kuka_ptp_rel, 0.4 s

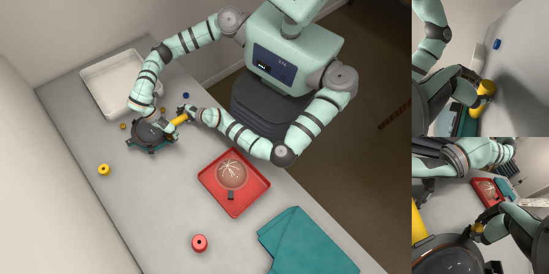R joints 63 48 -38 83 131 -101 -29, 533 -160 86, 0 0 -100, -16 99 0, 20, tips 12 22 104, 18 54 105, 3 55 105. L joints 78 17 -83 94 38 -27 21, 411 -214 23, 36 -39 -84, 19 92 -35, 25, tips 13 -20 104, 18 -58 105, 3 -58 105. Torso joints 196. Base. Camera 816 269 979, -37 -31 -88, -66 75 1

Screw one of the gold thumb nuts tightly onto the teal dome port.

R: PTP_REL {A1 -7.04, A2 7.13, A3 0.02, A4 20.13, A5 -33.47, A6 21.85, A7 45.94}
R: GRIP(4.0)
R: SET_thumb({thumb_x 0.4, thumb_y 4.1, thumb_z -2.0})
R: SET_index({index_x 0.5, index_y -3.3, index_z -1.2})
R: SET_middle({middle_x 0.7, middle_y -1.3, middle_z -1.1})
L: PTP_REL {A1 0.00, A2 -0.02, A3 -0.08, A4 -0.16, A5 0.02, A6 0.19, A7 -0.08}
L: GRIP(10.5)
